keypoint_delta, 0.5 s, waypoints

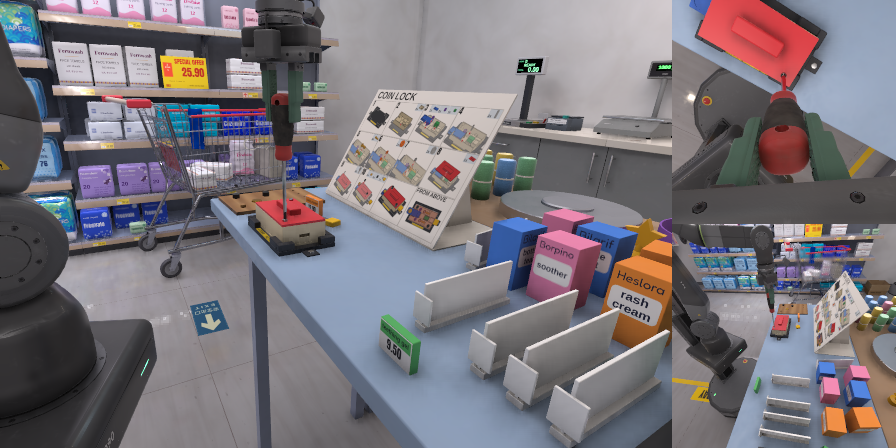R -81 41 622, 1 100 1, 90 -1 -44, 31. Base. Camera 266, 1 33 94, 100 -3 0

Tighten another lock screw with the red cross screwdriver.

R501497501523499473470499527 B500500500
